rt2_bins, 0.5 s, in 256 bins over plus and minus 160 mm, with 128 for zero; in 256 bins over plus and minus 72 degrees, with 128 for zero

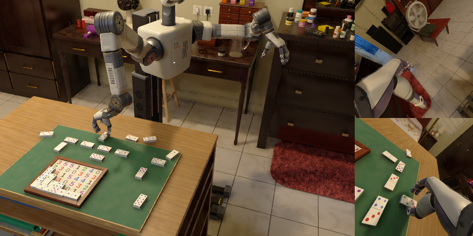R 98 -558 875, -3 -1 -100, -98 -19 3, 43, tips 15 18 125, 23 76 125, 6 76 125, -10 41 66, -21 39 60. L 569 215 1110, 0 0 -100, -100 0 0, 96, tips 15 12 123, 21 -106 124, 4 -106 125, -13 -107 122, -28 -104 102. Base. Camera 1151 -1399 1814, -50 67 -55, 80 60 2

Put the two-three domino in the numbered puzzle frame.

0 126 132 122 128 128 135 142 128 128 128 128 128 128 128 128 128 128 128 128 128 128 128 128 128 128 128 128 128 0 128 128 128 128 128 128 128 128 128 128 128 128 128 128 128 128 128 128
